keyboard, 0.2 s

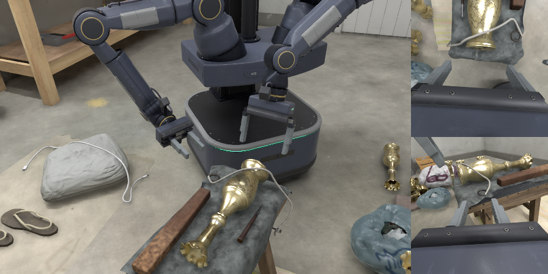R -60 589 811, 61 21 -76, -78 0 -62, 46. L 134 529 750, -18 94 -29, -85 0 52, 110. Camera 934, -2 56 83, 100 4 0

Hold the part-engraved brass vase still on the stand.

R> d4 f2 s6 k1 L> a1 f5 s1 x18
